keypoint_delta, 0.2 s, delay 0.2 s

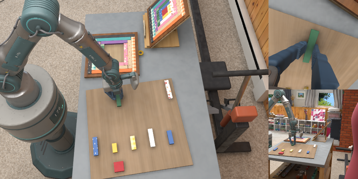R -114 1142 593, 8 100 1, 99 -8 15, 20. Base. Camera 1163, -3 88 48, 100 4 0

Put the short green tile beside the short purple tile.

R497468517509500500492501503
